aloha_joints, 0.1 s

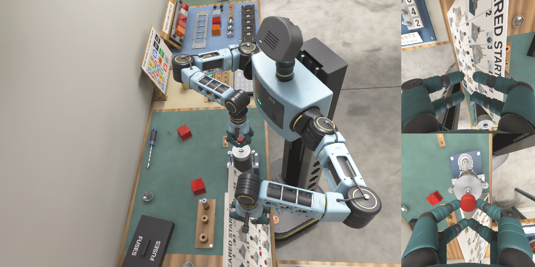R joints 100 14 -82 124 -81 91 149, 270 35 1065, 6 7 -100, -79 62 -1, 22, tips 19 -19 130, 19 19 131, -19 6 126, -19 -6 126. L joints 111 78 -95 118 -79 101 1, 396 330 1081, 0 0 -100, 78 -63 0, 11, tips 19 14 109, 19 -14 109, -19 -13 109, -19 13 109. Torso joints 723. Base. Camera 571 689 2124, -14 -59 -80, -89 43 -16
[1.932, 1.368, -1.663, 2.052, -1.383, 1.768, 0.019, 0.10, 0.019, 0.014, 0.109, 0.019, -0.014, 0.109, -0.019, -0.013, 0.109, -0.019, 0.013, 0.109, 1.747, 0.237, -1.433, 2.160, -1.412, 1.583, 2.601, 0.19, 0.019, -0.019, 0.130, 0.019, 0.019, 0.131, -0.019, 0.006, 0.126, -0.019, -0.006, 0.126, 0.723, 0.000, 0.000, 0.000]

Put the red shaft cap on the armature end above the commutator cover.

[1.932, 1.368, -1.663, 2.051, -1.383, 1.768, 0.019, 0.11, 0.019, 0.014, 0.109, 0.019, -0.014, 0.109, -0.019, -0.012, 0.108, -0.019, 0.013, 0.109, 1.714, 0.245, -1.488, 2.184, -1.473, 1.546, 2.609, 0.06, 0.019, -0.004, 0.124, 0.019, -0.005, 0.121, -0.019, -0.003, 0.122, -0.019, 0.003, 0.122, 0.723, 0.000, 0.000, 0.000]
